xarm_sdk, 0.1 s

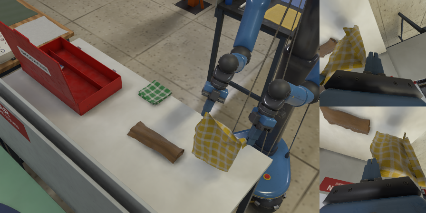R 631 -76 301, 50 0 -87, -43 87 -24, 2. L 629 136 304, 50 -1 -87, 51 81 29, 2. Base. Camera 1457 400 1305, -52 -46 -72, -68 74 3
right.set_servo_cartesian([630.8, -76.2, 301.3, -164.3, 25.6, -146.5])
right.set_gripper_position(18)
left.set_servo_cartesian([629.1, 136.3, 304.0, 161.7, 24.0, 140.2])
left.set_gripper_position(22)
base.move(0.0, 0.0, 0.0)

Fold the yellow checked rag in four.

right.set_servo_cartesian([633.0, -76.5, 303.4, -164.2, 25.6, -146.5])
right.set_gripper_position(23)
left.set_servo_cartesian([631.1, 137.4, 306.7, 165.2, 26.7, 148.7])
left.set_gripper_position(49)
base.move(-0.2, 0.1, 0.0)
